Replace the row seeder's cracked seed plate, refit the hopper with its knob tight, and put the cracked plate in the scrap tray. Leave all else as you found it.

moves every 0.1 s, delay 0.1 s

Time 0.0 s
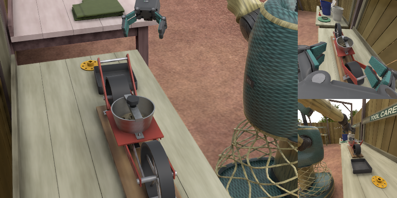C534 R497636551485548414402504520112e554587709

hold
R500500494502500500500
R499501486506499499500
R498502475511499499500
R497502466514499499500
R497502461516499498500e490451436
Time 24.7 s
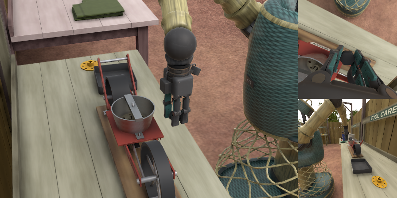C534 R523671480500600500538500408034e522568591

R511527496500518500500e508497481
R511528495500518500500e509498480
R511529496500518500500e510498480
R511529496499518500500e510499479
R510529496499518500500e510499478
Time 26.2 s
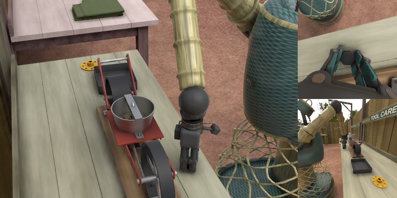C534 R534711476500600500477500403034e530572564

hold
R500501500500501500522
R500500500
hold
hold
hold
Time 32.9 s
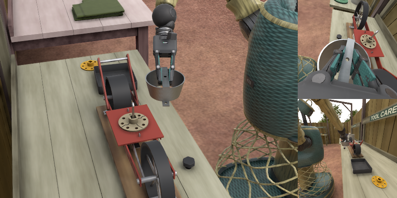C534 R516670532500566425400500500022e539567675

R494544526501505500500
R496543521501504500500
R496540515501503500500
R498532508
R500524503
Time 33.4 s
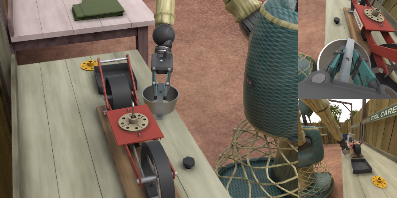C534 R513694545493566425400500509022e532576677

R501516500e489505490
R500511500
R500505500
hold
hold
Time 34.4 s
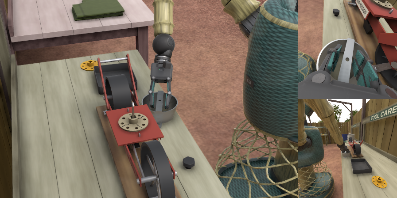C534 R513702546492567426400500510049e526579674

hold
hold
hold
hold
R501490504
R501479507
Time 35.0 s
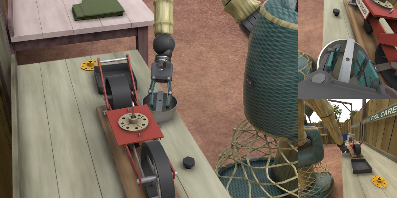C534 R513702546493567426400500510048e527578673

R501470506
R500466500500500499500
R498469484
R497473468500501500503
R496476457501502500500
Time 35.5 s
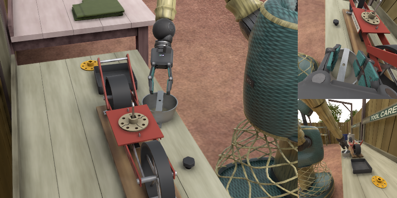C534 R513685544493567426401500510048e537572679

R495475454500502500500
R494475454500502500500
R491476455500502500500
R487477454500502500500
R482478455500503500500
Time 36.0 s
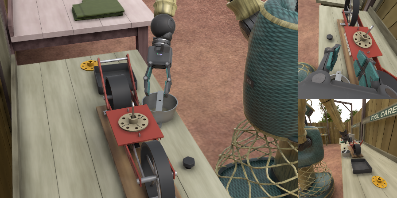C534 R509672518490568427401500514051e537558653

R476481460499503500503
R472485465
R471493474500501501500e487506479
R474501480500502501500e486508482
R483512480e484511479
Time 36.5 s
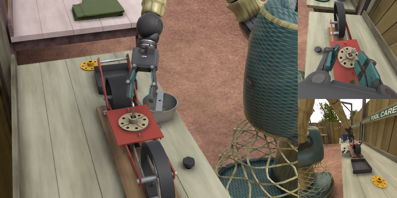C534 R495665499487569428402500518054e534555635

R490521480e483512476
R494521484e486510478
R497515489e491506485
R499508494e495504491
R500503498e498501497
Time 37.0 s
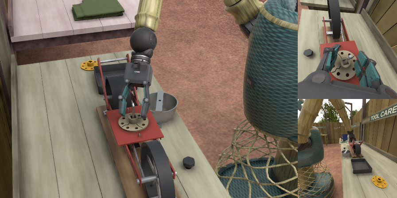C534 R490674491486568428402500518054e526560624

Re500500499
hold
hold
hold
R500500500
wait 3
R500503500
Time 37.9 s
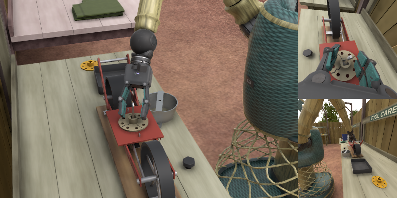C534 R490674490486568428402500519054e526561623

R500506500500500499460
R500505500500500499460
R500502500500500500460
R501500500500500501469
R501498500
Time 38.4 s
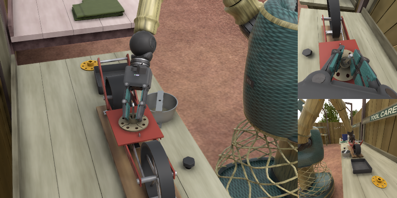C534 R490676491487568428402500519028e525562623

R500489500
R500477500
R501465500
R501459500
R500464503
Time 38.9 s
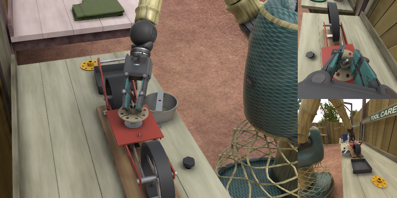C534 R490664491486568428402500519028e529558626

R497473507500501499500
R492483519500503499500
R488490531500504500500
R485490542500506500500
R482490548500507500500
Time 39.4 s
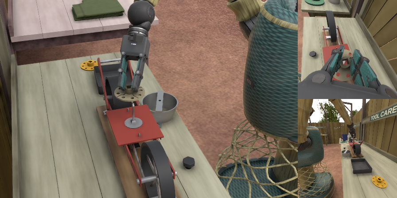C534 R486653501483568429403501524028e537553636

R482489550501507500500
R481489551501507500500
R482489550501507500500
R481490550501508500500e523498533
R481489551501508500500e522500532
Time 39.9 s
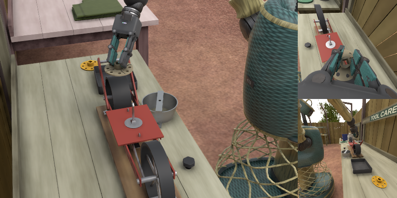C534 R476647529474568432407501536028e548551656

R481489552501507500500
R481490551500507501500
R482494550500508501500
R484500552501509500500
R486506552501509500500e520502520
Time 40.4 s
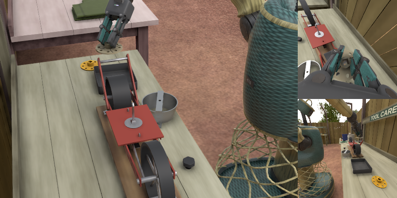C534 R466643558464568436413501549028e560553674

R489516550501509500500e516503518
R492526547501509500500e512502512
R497534541501509500500e508501507
R501541536501509500500e502501503
R503545532501508500500
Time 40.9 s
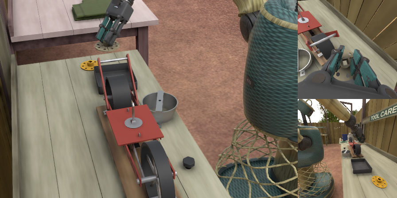C534 R462656584454568443422501563028e567555684

R504547529501508500500
R505548528501508500500
R506547527501507500500
R505547525500507500500
R504546522500507500500
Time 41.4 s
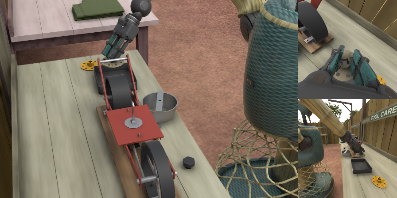C534 R465682600447568450432500573028e563558686

R503544514e474514497
R502541506e472517497
R500533502e476516499
R500524501e482514500
R501516500e487509500
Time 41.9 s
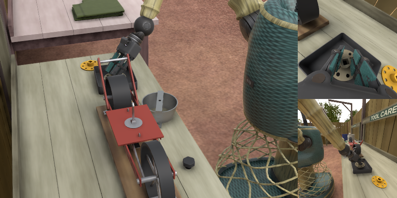C534 R466703605444568452435500576028e549568686

R501511499e490507500
R500506499e495504500
Re499502500
hold
hold
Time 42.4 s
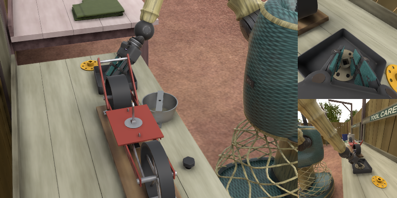C534 R466707605444568453435500576028e545571686

R500501500500500500526
R500500500
hold
hold
hold
R500499499
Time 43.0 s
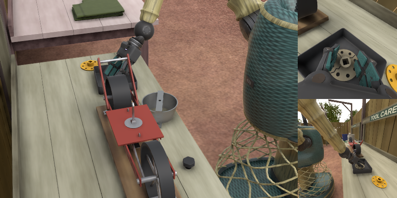C534 R466707605444568452435500576054e545571687

hold
hold
R502490501
R504479504
R504471507
R501469511501501500506
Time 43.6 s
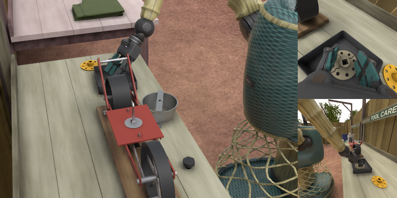C534 R467703606444568452435500576054e550568688

R492478520500502500500
R483489528500503500512
R474498536500503500500
R470501539500503500507
R469502540499504501500
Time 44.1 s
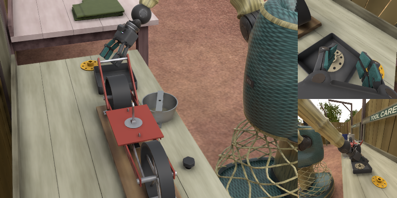C534 R460693619442568455438500579067e561568696

R469502541500504501505
R470502540500504501500
R473501534500503501500
R481501525500503501500
R488501516
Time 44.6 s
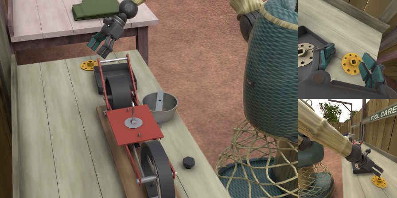C534 R444694641439567457443500582081e562581709

R494500507
R498499502500501500503
hold
R500499500
hold
